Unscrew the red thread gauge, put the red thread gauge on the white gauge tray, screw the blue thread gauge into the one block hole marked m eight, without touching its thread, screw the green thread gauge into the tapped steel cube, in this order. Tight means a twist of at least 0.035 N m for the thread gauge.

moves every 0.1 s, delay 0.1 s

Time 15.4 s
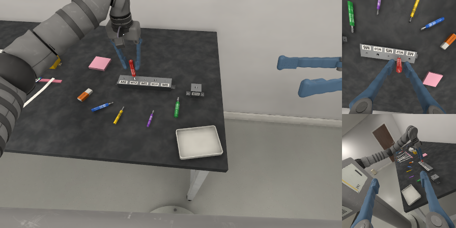C556 R561573323403520512518535592124e619621258 L461624387500600500401500516027e408575324

L500500500500577500500
L500500500500579500500
L500500500499580500500
L500500500499581500500
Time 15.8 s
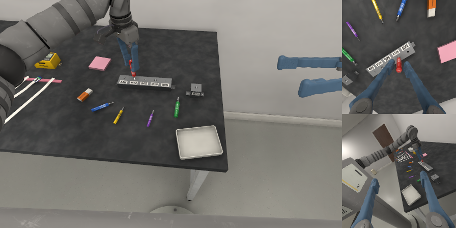C556 R561573323403520512518535592124e619621258 L461624387500600500441500581027e406568325

L500500500500581500500
L500500500500581500500
L500499500500581500500
L500500500500581500500
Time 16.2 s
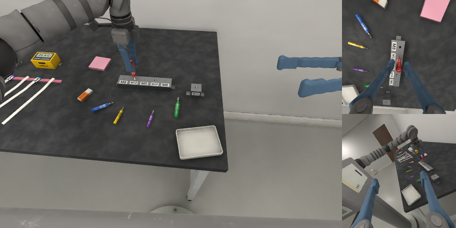C556 R561573323403520512518535592124e619621258 L461624387500600500526500596027e405562325

L499500500500581500500
L499500500500581500500
L500500500500581500500
L500499500500581500500e500489500
